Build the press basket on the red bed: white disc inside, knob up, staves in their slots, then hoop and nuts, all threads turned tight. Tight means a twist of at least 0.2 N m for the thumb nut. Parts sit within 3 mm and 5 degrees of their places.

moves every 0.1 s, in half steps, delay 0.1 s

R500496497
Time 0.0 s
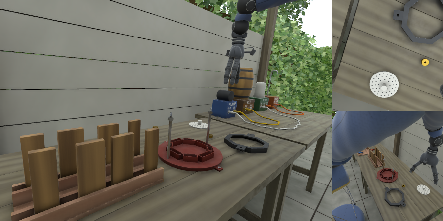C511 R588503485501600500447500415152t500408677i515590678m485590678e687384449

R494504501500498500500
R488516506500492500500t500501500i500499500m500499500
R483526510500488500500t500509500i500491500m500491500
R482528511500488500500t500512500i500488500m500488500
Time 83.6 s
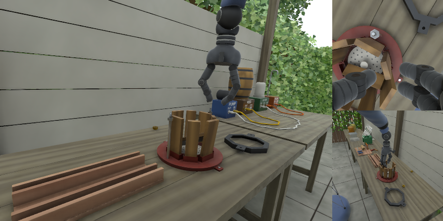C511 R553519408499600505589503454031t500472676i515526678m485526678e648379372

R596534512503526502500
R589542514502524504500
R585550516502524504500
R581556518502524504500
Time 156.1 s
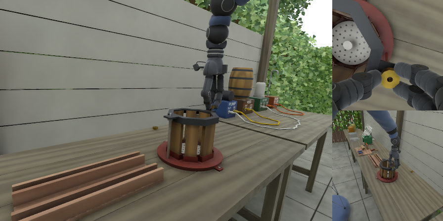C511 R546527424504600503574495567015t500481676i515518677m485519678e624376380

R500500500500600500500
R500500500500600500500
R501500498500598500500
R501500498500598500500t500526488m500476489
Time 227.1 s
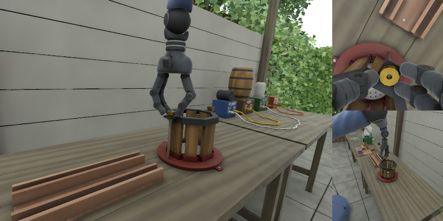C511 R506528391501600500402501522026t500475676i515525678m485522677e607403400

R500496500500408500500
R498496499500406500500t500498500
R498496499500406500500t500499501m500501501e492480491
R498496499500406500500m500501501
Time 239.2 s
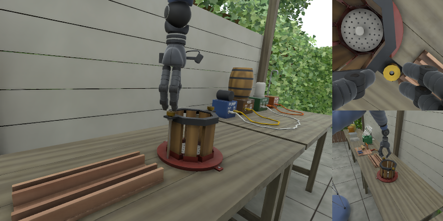C511 R508520394500600500475500403037t500470676i515530678m485529678e611390392

R576484559
R582494564501502498500e570510490
R584496565e562502484
R584496565e558498483
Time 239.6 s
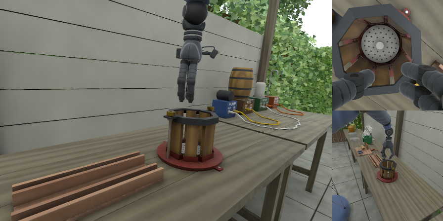C511 R524517407500600500474500403036t500470676i515528678m485528678e628392390

R582496564e552496481
R577500560e543496482
R568504553501502498500e532498487
R546516535e517506498
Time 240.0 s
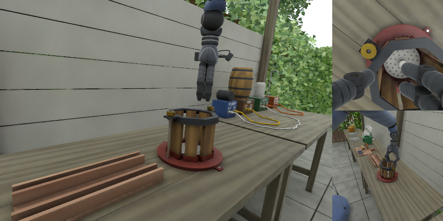C511 R541517421500600500474500403036t500470676i515528678m485528678e639391385

R526530519e504514508
R512532507
R504526501t500503501i500496500m500495500
R502524497t500504500i500495500
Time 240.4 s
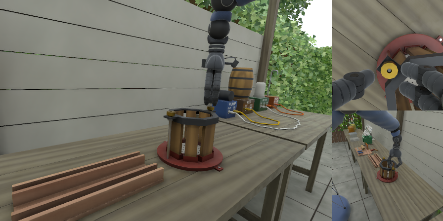C511 R546524426501600499474500404036t500470676i515528678m485528678e639393387

R501520496t500505500i500495500m500494500
R501510496t500505500i500495500m500494500
Rt500505500i500495500m500494500
Rt500505500i500499500m500494500
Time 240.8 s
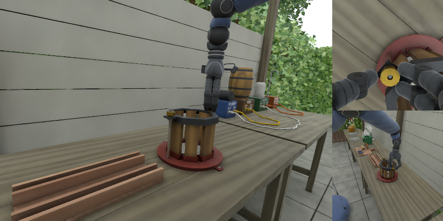C511 R547528426501600500474500404023t500476677i515523678m485521678e639395388

Rt500505500i500501500m500499500
Rt500505498i500495498m500495498
R501496498500504500500t500515493i500485495m500487494
R501496498500520500500t500524488i500478492m500479491
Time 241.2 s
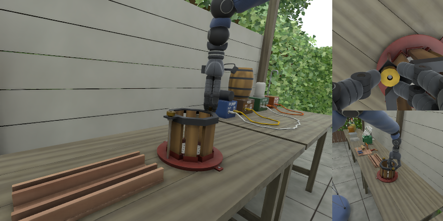C511 R547528426501600500472500404018t500480676i515521678m485519678e639395388

R501496498502536501500t500526487i500477491m500477490
R501496498502542501500
R504494498500544500500i500477491m500480492
R504494498500546500500m500482492
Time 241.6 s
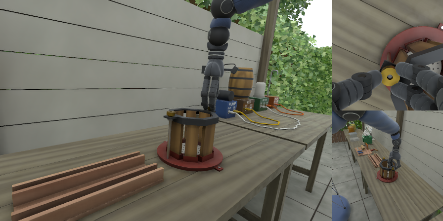C511 R547528426501600500445500416015t500481675i515520678m485516677e641398389

R502496497500544500500i500478491m500481492
R501496498500528500500
Rm500478491
hold
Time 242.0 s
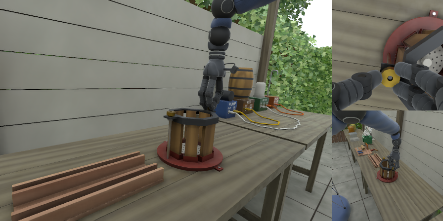C511 R547528425501600500430500429015t500481675i515519677m485518678e642400390

hold
R500494500t500513495i500490496m500488496
Rt500501500i500499500m500499500
Rt500498500i500501500m500501500
Rt500497500i500502500m500502500
Rt500497499i500503499m500503499
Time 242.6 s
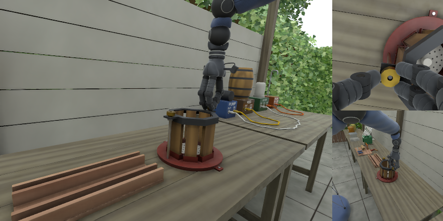C511 R547528426501600500429500429021t500478676i515522678m485521679e642400389

R500494500t500493500i500506499m500509499
R501484498i500507500m500508500
R501468496t500495501i500506500m500505500
R498450496i500502500
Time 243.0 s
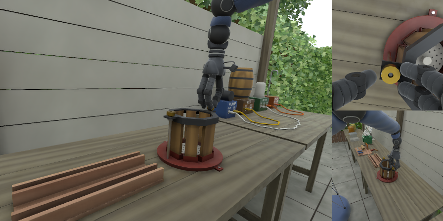C511 R547525426501600500429500429035t500472676i515529678m485528678e642398388

R496434499
R491422506t500499500
R483416510
R484430508e478466489
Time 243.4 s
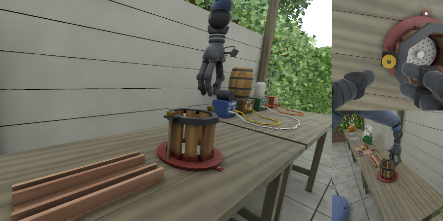C511 R544508427500600500429500429036t500470676i515529678m485529678e641391385

R488454503e476462485
R494474501e483476490
Re493496500
hold
